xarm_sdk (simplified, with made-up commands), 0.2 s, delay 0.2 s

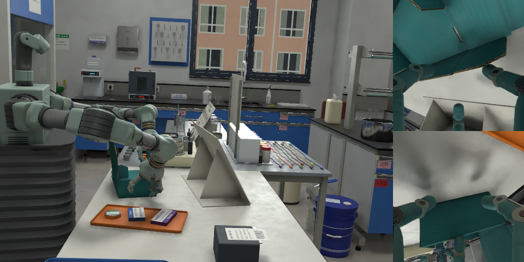R 463 -218 905, -24 57 -79, -78 36 50, 77, tips 0 -45 147, 39 23 146, -42 26 146. L 537 56 930, 3 -50 -87, -4 87 -50, 78, tips 0 47 147, 41 -23 147, -41 -23 146. Base. Camera 278 -1675 1389, 25 95 -17, 97 -25 5
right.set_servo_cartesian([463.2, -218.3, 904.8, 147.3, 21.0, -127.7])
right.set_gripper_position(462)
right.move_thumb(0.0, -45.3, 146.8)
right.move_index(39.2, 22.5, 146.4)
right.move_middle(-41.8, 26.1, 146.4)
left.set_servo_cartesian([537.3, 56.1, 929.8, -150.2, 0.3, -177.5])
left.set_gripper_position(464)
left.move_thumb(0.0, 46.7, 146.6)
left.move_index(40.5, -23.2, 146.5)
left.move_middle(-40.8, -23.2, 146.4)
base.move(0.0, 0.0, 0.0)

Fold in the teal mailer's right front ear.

right.set_servo_cartesian([461.8, -218.6, 890.6, 148.7, 18.3, -127.2])
right.set_gripper_position(368)
right.move_thumb(0.0, -45.1, 146.5)
right.move_index(38.9, 22.6, 146.5)
right.move_middle(-23.4, -4.3, 142.5)
left.set_servo_cartesian([482.7, 34.0, 931.4, -150.3, 0.2, -177.5])
left.set_gripper_position(463)
left.move_thumb(0.0, 46.0, 146.2)
left.move_index(40.6, -23.1, 146.7)
left.move_middle(-40.8, -23.1, 146.5)
base.move(0.1, -0.1, 0.0)
